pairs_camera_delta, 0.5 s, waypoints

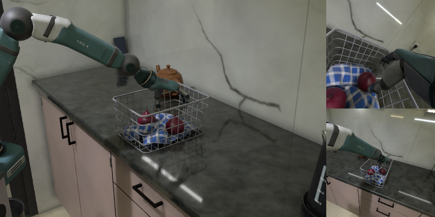R 32 -9 1432, 18 81 56, 98 -22 0, 77, tips 15 1 125, 21 93 126, 4 93 126. Camera 674, -2 -92 -39

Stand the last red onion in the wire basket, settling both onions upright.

position x=+1 y=+30 z=+15 rotation rx=-0.1 ry=+0.1 rz=+0.0 grip=+12 thumb thumb_x=+0 thumb_y=-6 thumb_z=+0 index index_x=+0 index_y=+6 index_z=+0 middle middle_x=+1 middle_y=+6 middle_z=+0
